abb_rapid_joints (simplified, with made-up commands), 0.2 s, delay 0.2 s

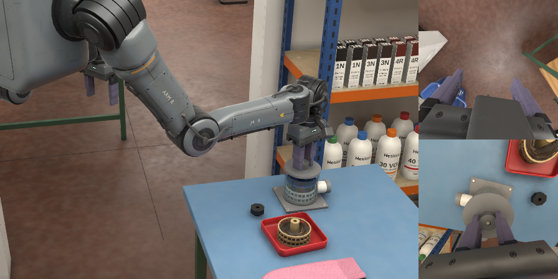R joints 26 8 19 68 -21 -95 -74, 557 -403 116, 0 0 -100, -96 27 0, 29. L joints 15 3 5 84 8 -99 -14, 515 312 110, 0 0 -100, 0 -100 0, 94. Torso joints 618. Base. Camera -739 -1063 975, 70 53 -49, 61 -79 2
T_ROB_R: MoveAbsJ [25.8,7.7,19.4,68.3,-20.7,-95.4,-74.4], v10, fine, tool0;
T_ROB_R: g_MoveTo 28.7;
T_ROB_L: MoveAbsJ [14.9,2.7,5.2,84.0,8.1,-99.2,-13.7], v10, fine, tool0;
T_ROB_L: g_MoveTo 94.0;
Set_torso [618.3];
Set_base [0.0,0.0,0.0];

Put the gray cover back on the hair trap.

T_ROB_R: MoveAbsJ [25.7,8.2,18.6,66.0,-20.5,-93.0,-74.2], v50, fine, tool0;
T_ROB_R: g_MoveTo 0.2;
Set_base [-0.1,0.0,0.0];
